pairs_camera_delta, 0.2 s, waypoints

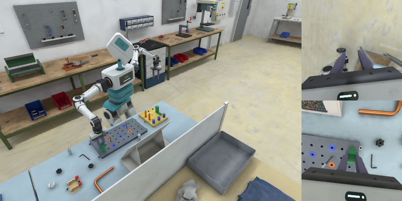R -392 368 1366, 1 83 56, -77 36 -53, 26. L 66 -284 2146, 2 83 56, 91 22 -35, 50. Base. Camera 1147, -2 -83 -56

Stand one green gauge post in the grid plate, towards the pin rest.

R: position x=+0 y=+8 z=+6 rotation rx=+0.1 ry=+0.0 rz=+0.0 grip=-26 | L: position x=+0 y=+0 z=+0 | base forward=+0 left=+0 turn_left=+0.0
